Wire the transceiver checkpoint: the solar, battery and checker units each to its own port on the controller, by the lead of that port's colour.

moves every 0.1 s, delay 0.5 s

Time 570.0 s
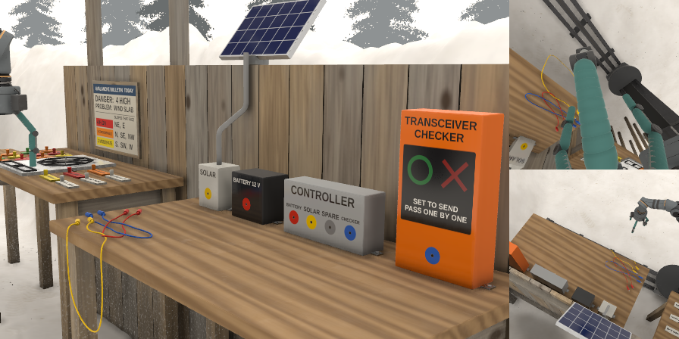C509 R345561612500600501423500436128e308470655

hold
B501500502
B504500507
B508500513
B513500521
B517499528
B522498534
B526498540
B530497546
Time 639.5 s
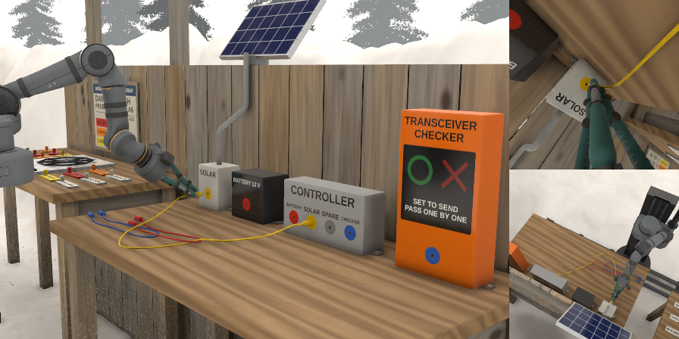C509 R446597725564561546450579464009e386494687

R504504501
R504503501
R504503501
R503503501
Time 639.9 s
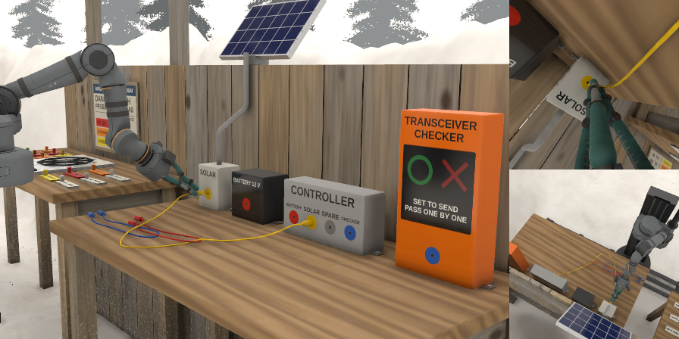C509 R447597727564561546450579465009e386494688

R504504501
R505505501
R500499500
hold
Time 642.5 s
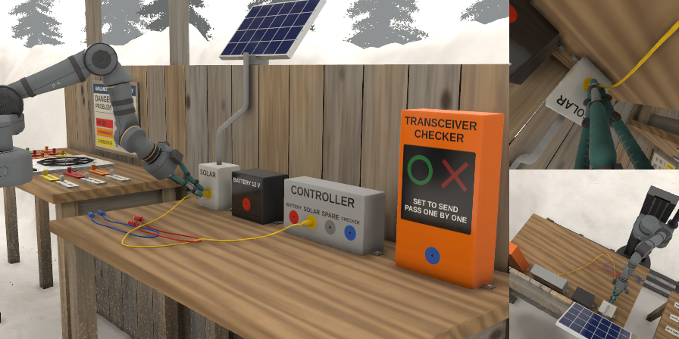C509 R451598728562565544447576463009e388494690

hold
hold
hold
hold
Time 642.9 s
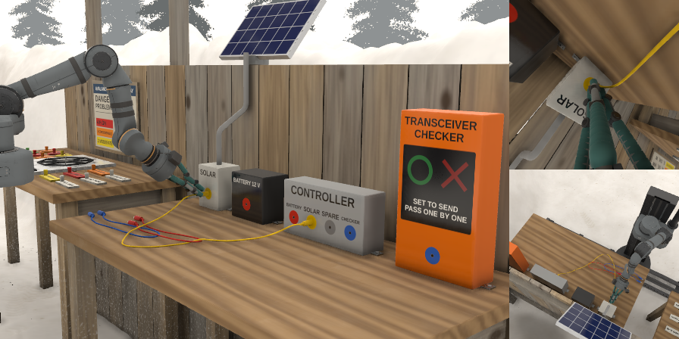C509 R451598728564562545449579465009e388495690

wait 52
R500499501
hold
hold
hold
hold
hold
hold
hold
hold
hold
hold
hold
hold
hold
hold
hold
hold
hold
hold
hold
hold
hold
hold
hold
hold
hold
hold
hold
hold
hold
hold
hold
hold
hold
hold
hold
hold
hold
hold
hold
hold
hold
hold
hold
R500499501500499499514
hold
hold
hold
R499500499500500500504
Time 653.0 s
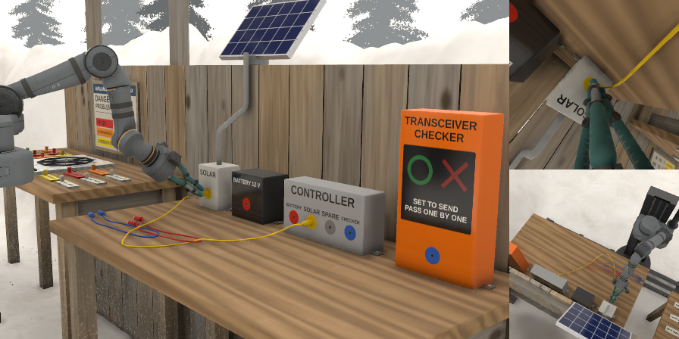C509 R451598728564561546449579465009e388495689

R496496496
R493491493500499500508
R489487488500494500500
R487486485500488500509
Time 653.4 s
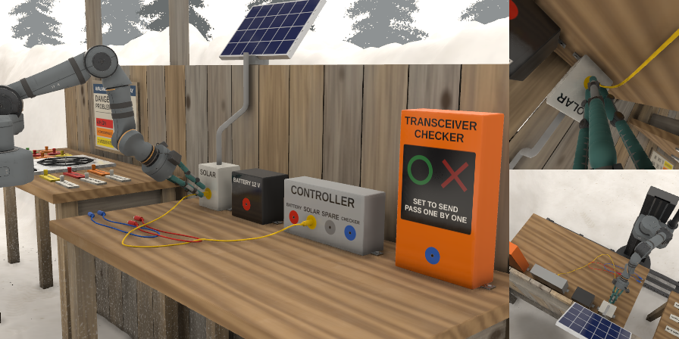C509 R451597729565561546450579465020e388495689

R487489484500484500500
R488492486500482500506
R488495487500481500500
R488496486500481500506
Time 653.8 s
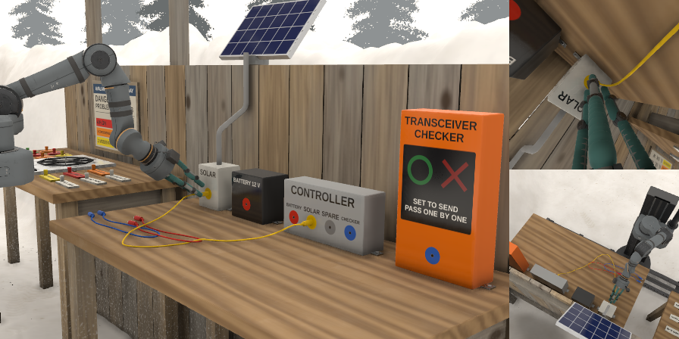C509 R449596727564561547451579465031e387493688

R488497485500481501500
R489498484500481501507
R489499484500480500500
R488499485500480500507
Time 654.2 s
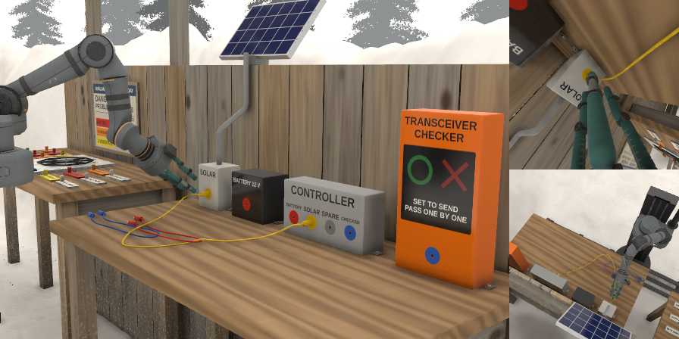C509 R444590721554561559459580455043e389488676

R488500485500481500500
R488501484500481500500
R489501483500481500500
R489502483499481501500
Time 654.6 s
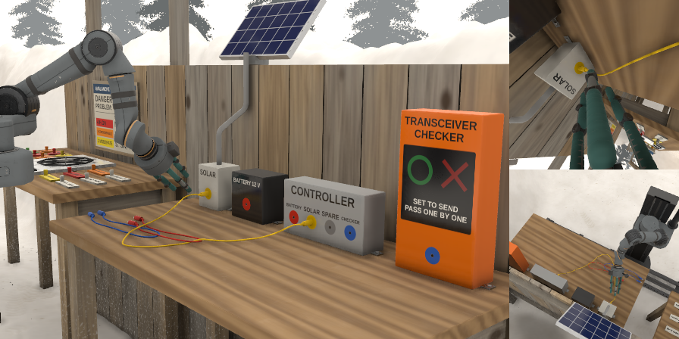C509 R439589716536561571473579445053e396487664

R488503484499481501500
R488503484500481500500
R489503484500481500500
R489503484500481500500
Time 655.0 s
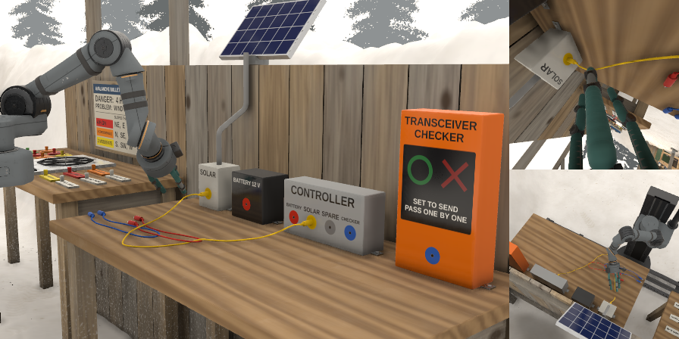C509 R434588709515561578490579440060e403487655

R489504485500482500500
R489505484500482500500
R488506484500482500500
R489507485499482500500
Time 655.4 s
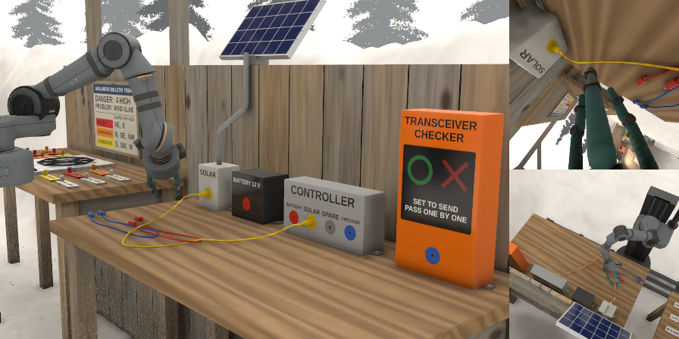C509 R428589702492561579507579439060e411489649

R489508485499482500500
R488510485500483500500
R487515487500487500500
R487518490500491500500
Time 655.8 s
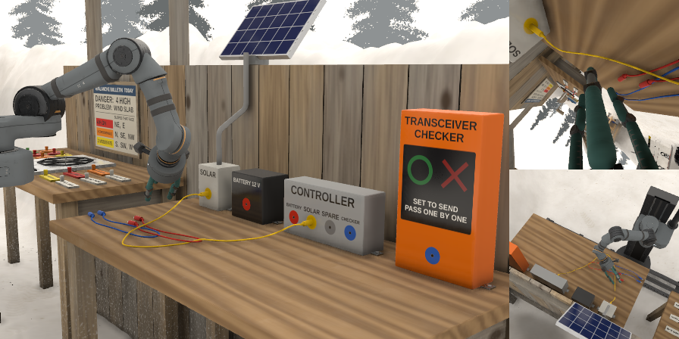C509 R424590696474561575522579443060e417493647

R491516496
R496511501
R499506502
hold
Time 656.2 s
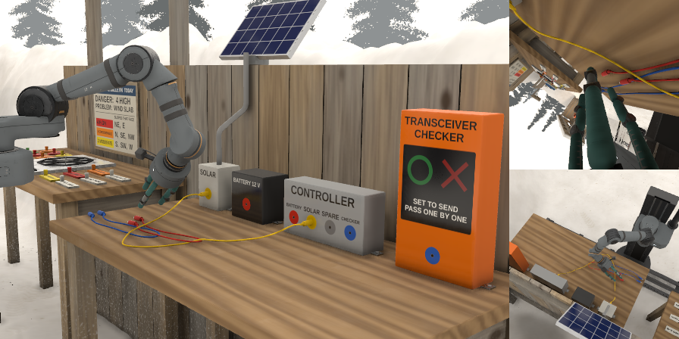C509 R419594689453562563538579451060e423498647

hold
hold
hold
hold
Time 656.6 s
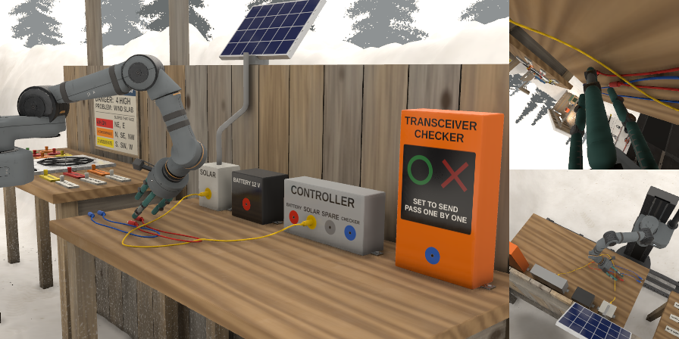C509 R415600686448561559542579455060e425503647

R500500500500499500500
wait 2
R500500501500500500467
R499501502500499500500
R498503503500497500500
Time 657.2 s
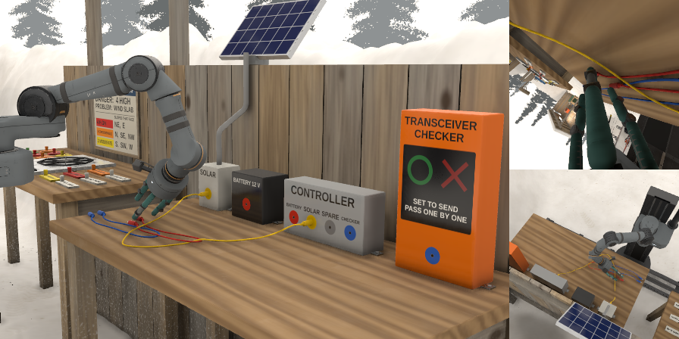C509 R415601687448562559542579455060e425503647

R498504503499496500500
R498505503499496500500
R498505503500497500500
R498504503500497501500
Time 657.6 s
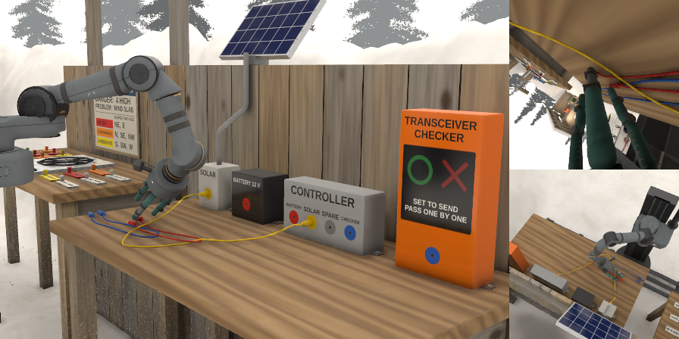C509 R415601687448562559542579455059e425503647

R499504503
R500504503500499500500
R499504503
R499504504
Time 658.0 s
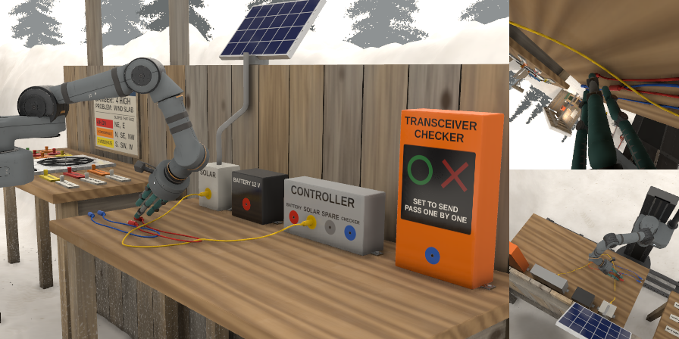C509 R414603688445562556544578456029e426505650

R499505504
R500505504
R500504503
R499504503
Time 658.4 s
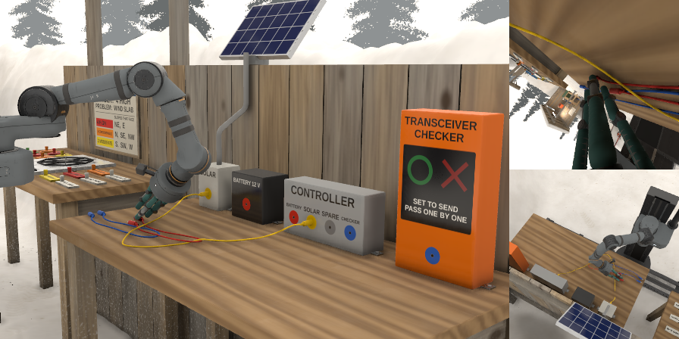C509 R413604689442561554545579458027e427507651

R499504503
R500500500
hold
hold
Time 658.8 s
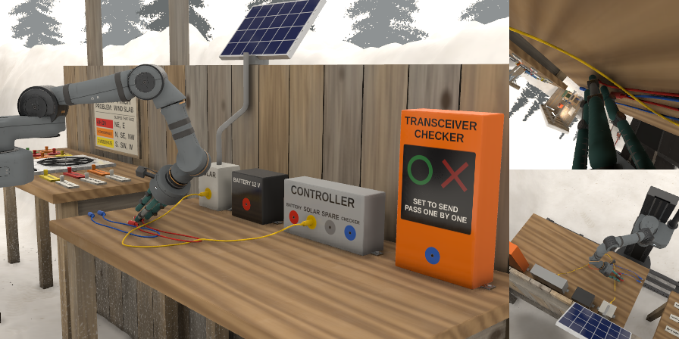C509 R413606691442561554545579458026e427509653

hold
hold
hold
R499501500500500500490
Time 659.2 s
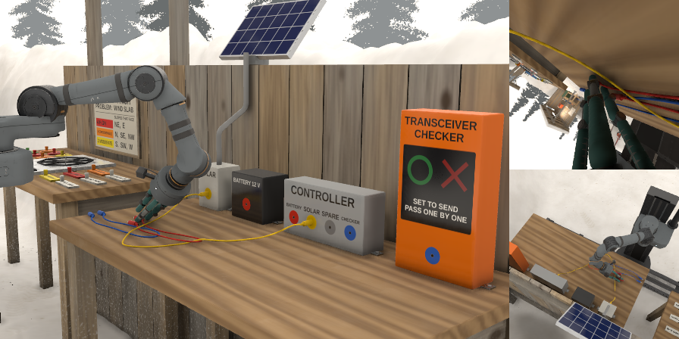C509 R413607691442562554545579458027e427509653

R499503500500500500474
hold
R500503501
hold
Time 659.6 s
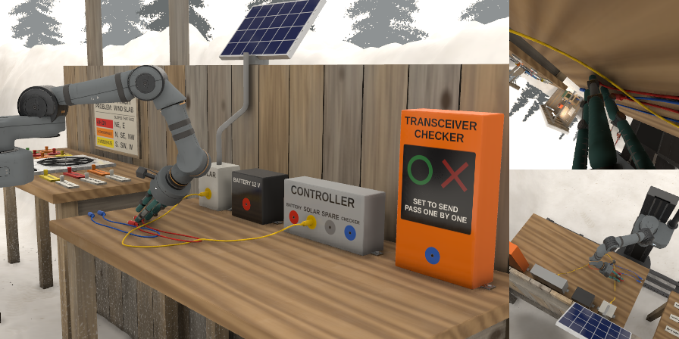C509 R413607691443562554545579458027e427509653

hold
hold
hold
hold
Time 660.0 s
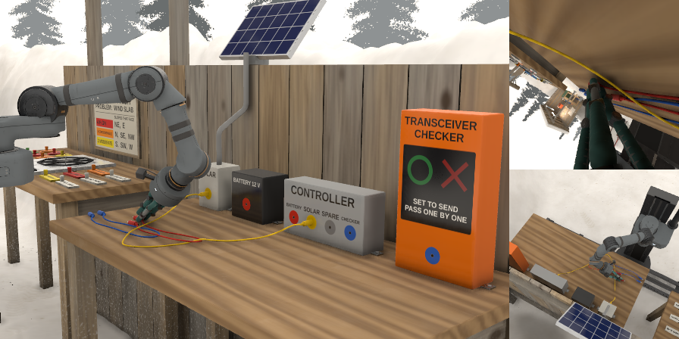C509 R413608691442561554545579458011e428510653

R500501500
hold
hold
hold
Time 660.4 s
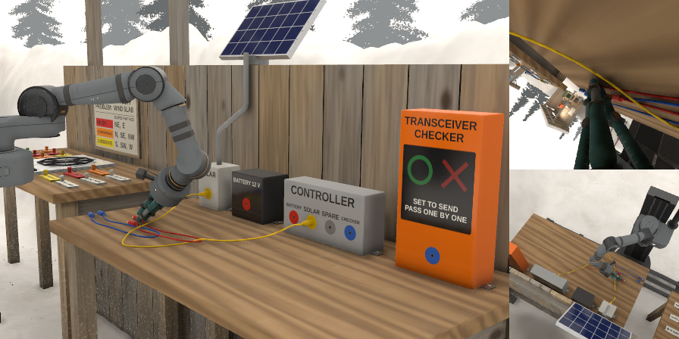C509 R413608691442561554545579458009e428510653

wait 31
R503495497
R506489494500501500500
R512483490500507500500
R517481487500513500500
R519484487500517500500
R518488489501518500500
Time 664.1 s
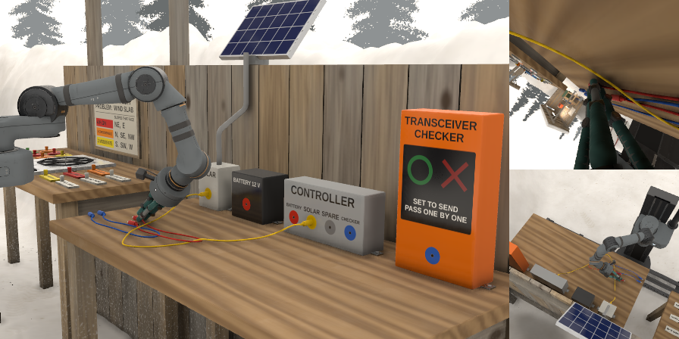C509 R413608691442561554545579458009e428510653

R518491491501519500500
R518492492500519500500
R519494492500519500500
R520494492500520500500
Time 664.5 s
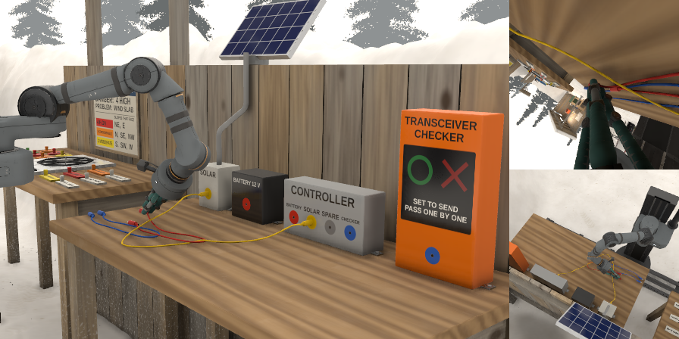C509 R418601687448562559541578453009e426504647

R520495493500519500500
R521496494500519500500
R522497495500519500500
R522497495500519500500
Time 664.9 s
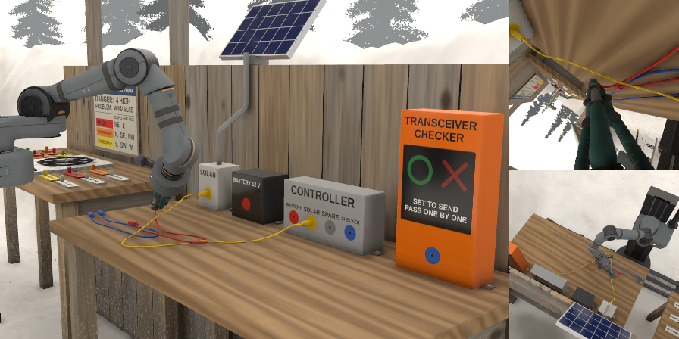C509 R426597683470562573524579443009e423499638

R521498496500519500500
R522498496500520499500
R522499498500520499500
R523499498500519500500
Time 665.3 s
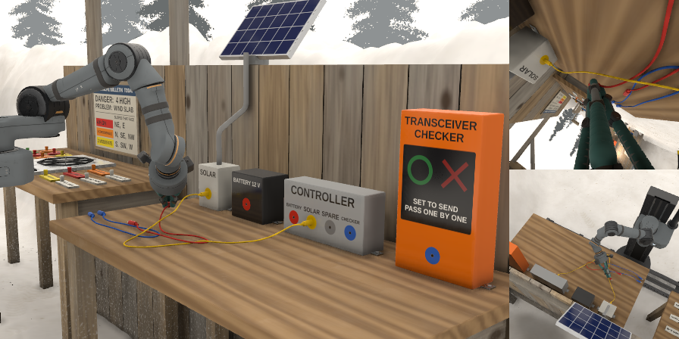C509 R434595680489562578509579439009e418496632

R523500499500519500500
R523500500500520499500
R522500502500520499500
R522501503500519499500
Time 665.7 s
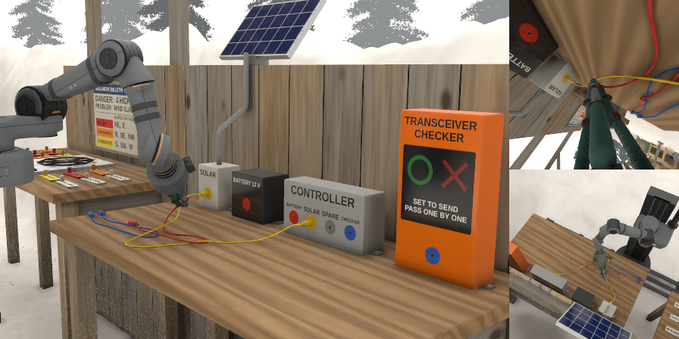C509 R445594678515561577489579440009e414494631

R522502504500519500500
R522502504500520500500
R522502506500520500500
R522503508500519499500
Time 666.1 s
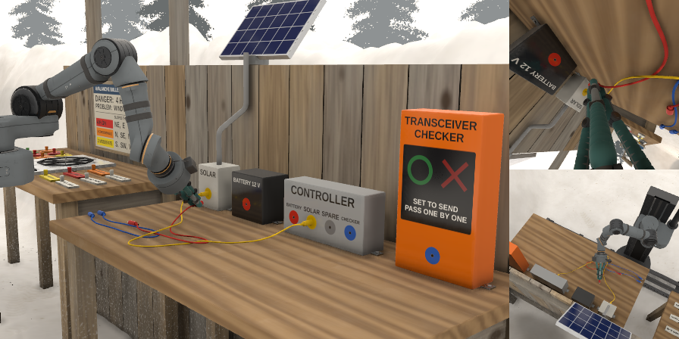C509 R455594677537561570472579446009e409493634

R525504511500514499500
R526505514500509499500
R520505513500505500500
R512503510
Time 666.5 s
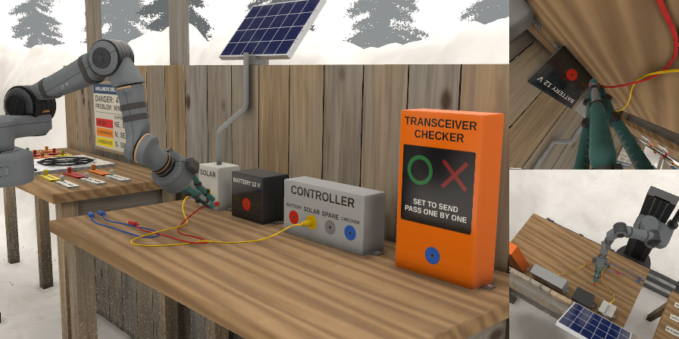C509 R464595679555561557458579456009e406494642

R505500505
hold
R501500500
hold
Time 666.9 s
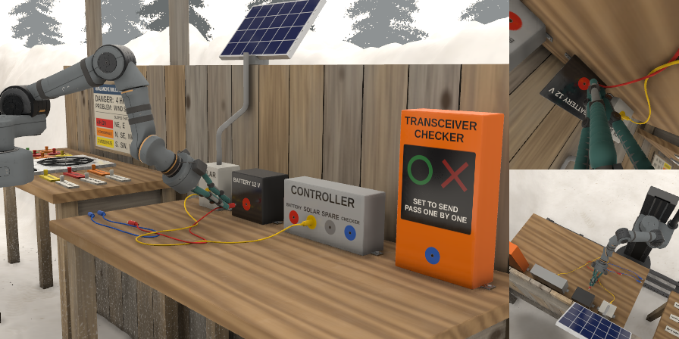C509 R474597683564561546451579464009e406496652

hold
hold
hold
hold
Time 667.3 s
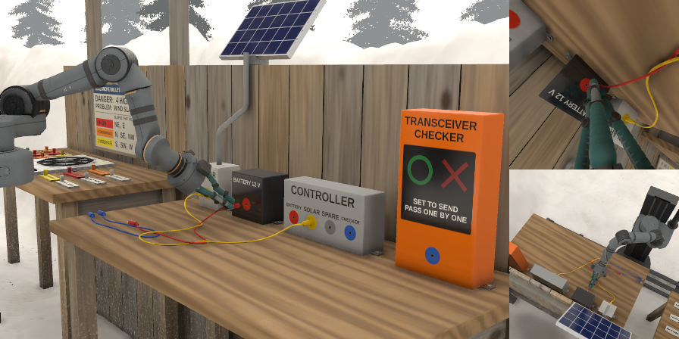C509 R477598685565561545450579465009e407498655

hold
hold
hold
hold
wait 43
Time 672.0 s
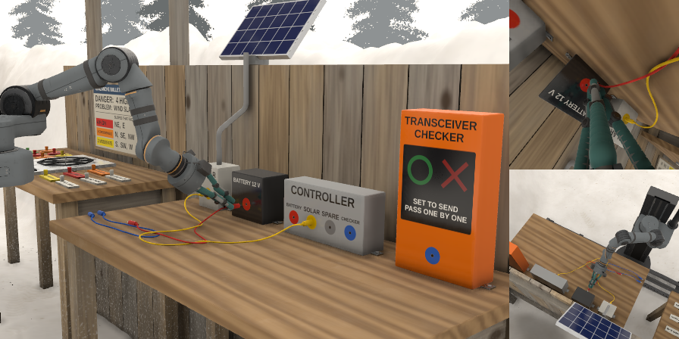C509 R477598685565561546450579465009e407498655

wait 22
R500500501
R501499502
R502498504
R503497505
R503497505
R503498504
R503499503
R503500502
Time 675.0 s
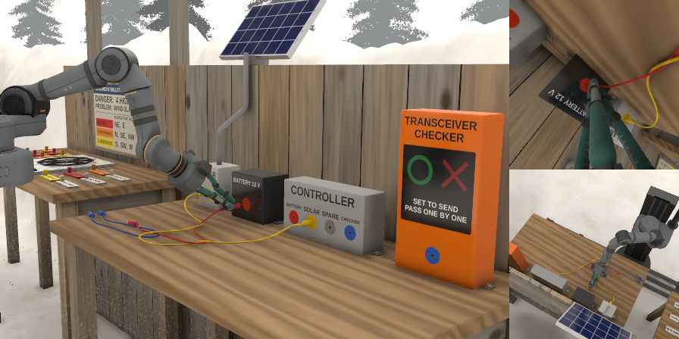C509 R477598685565561546450579465009e407498655

R504502502
R504503501
R504504501
R504504501
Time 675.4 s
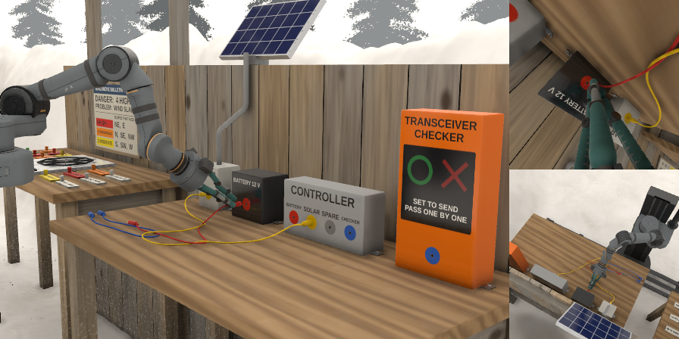C509 R478597687565561546450579465009e407497657

R504504501
R504503500
R505504501
R506504502
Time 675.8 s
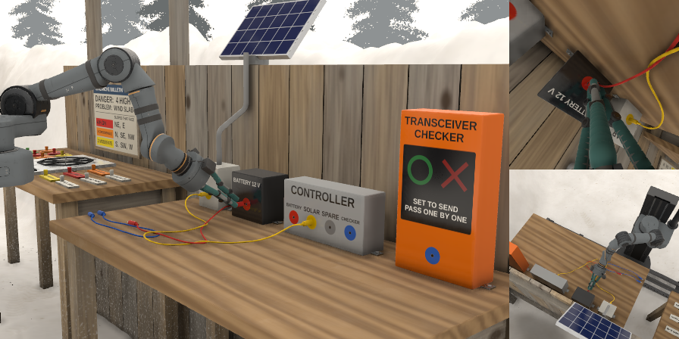C509 R480597688565561546450579465009e408498658

R500499500
hold
hold
hold
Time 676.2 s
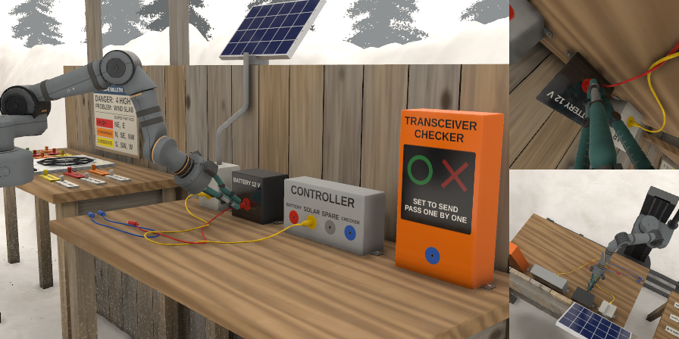C509 R481599688565561546451579465009e409500658

hold
hold
R500497502
R500495503
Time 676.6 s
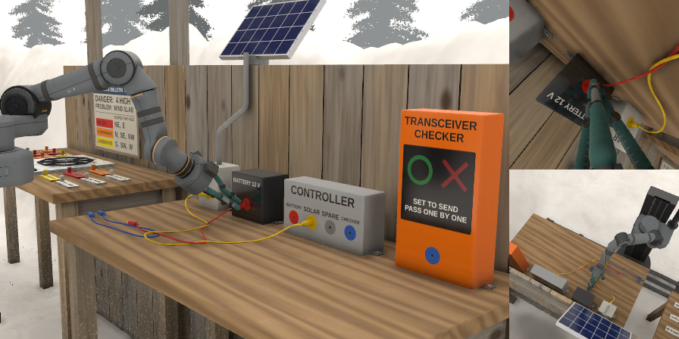C509 R481599688565561545450579464009e409500658

R503495505
R506497508
R508498509
R510498511
R510500511
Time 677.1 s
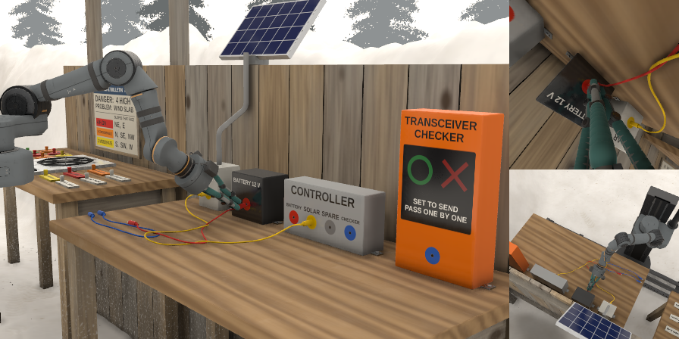C509 R481599688565561545450579464009e409499658

R512500514
R512502513
R512502513
hold
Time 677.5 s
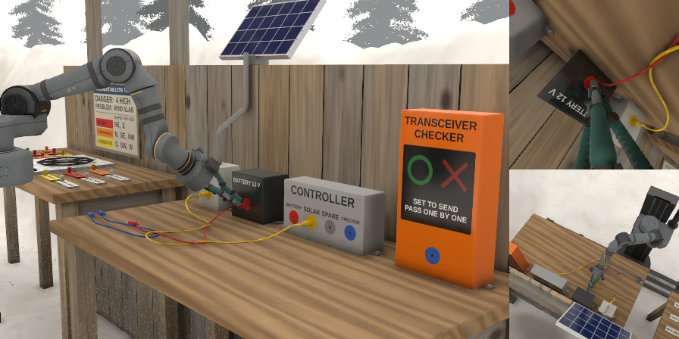C509 R482597690565561545450579464002e409498659

hold
R508504510
R504505506502499498500
R501505502
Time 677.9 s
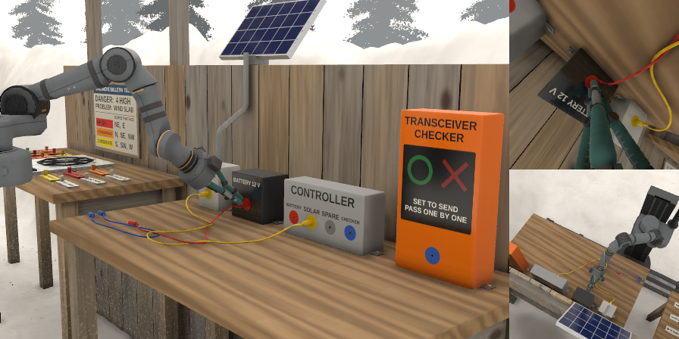C509 R483597691564562544449578464002e409498661

R498506499
R497505499
hold
hold
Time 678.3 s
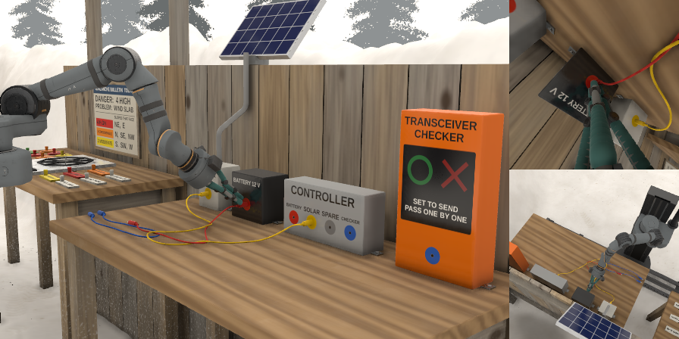C509 R483596691564562544449578464002e409498661

hold
R496498498500500501510
R491492495500499501520
R484486490500494500500
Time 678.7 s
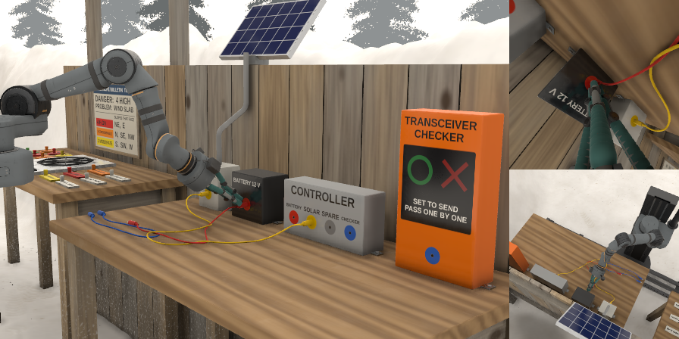C509 R483597690565560546451580465002e409499659

R478483487500488500521
R478487487500484500500
R480492490500482501513
R480495492500481501500
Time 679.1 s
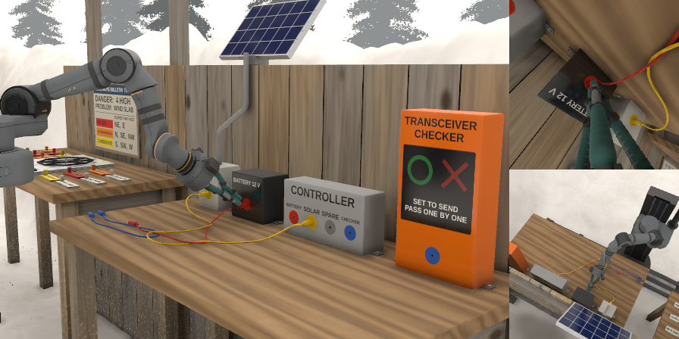C509 R482596690565561546450579465007e409498659

R480495492500480500515
R479496492500480500500
R479497492500481501515
R478498492500481501500
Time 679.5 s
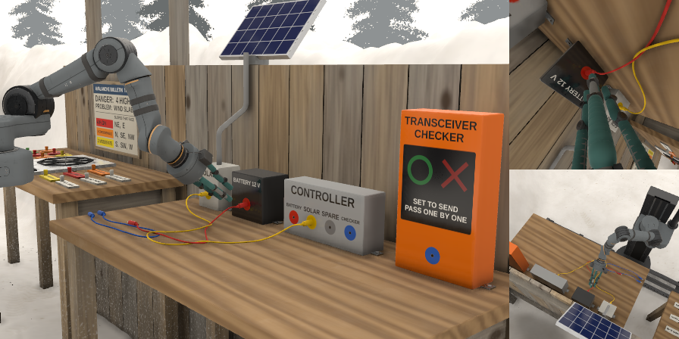C509 R473590685556561556458579457032e407492651

R478499492500480501507
R478500492500480500500
R478501492500481500500
R478501492500481501500
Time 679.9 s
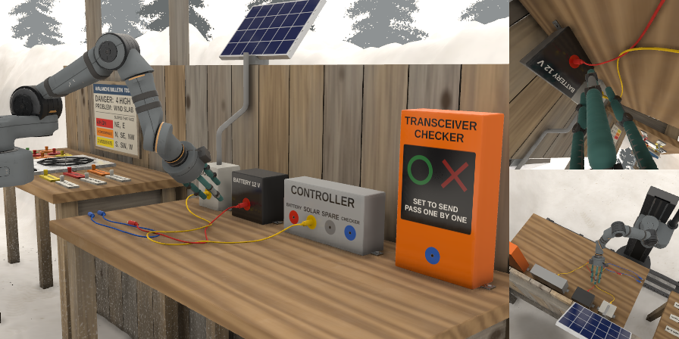C509 R464588682538561569471579446051e410490641

R478501493500481501500
R479502493500481500500
R478502493500481500500
R478503493500481501500
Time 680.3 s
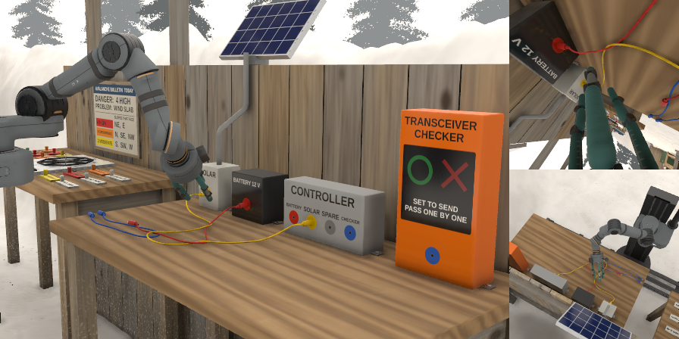C509 R455587679517561577487579440060e414490634

R479503493500482501500
R479504493500482500500
R478505494500481500500
R478505494500481500500
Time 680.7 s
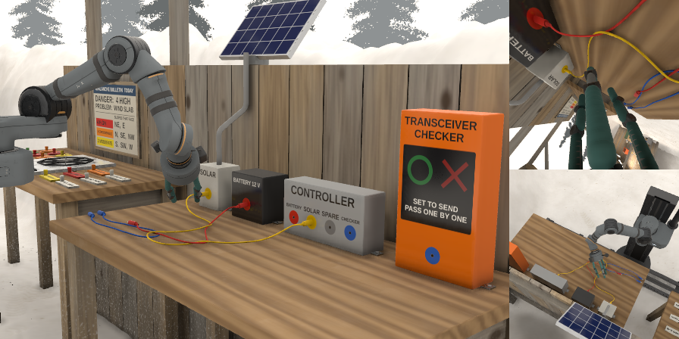C509 R446588676495562579504579439060e418492630

R479505494500481501500
R479506495500482501500
R479507495500482500500
R478509496500482500500
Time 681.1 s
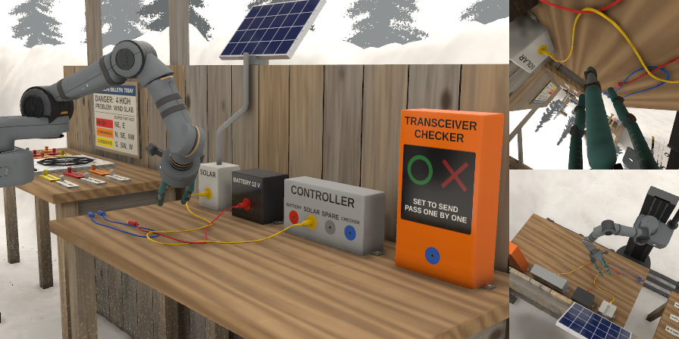C509 R437589673476561575518579441060e423494629

R476511497500483500500
R476515500499487500500
R477517504499492500500
R484515505
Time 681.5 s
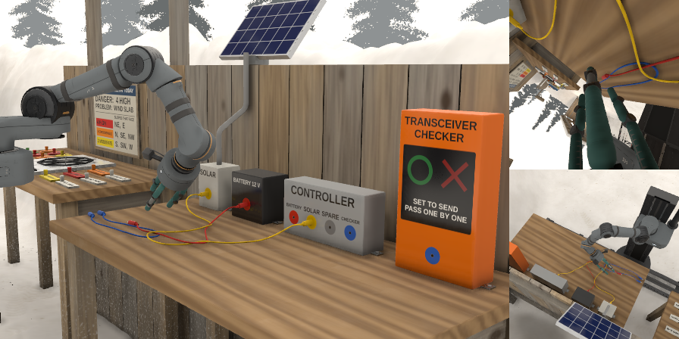C509 R427591671454561564535579450060e427498632

R493510505
R498505503
hold
hold
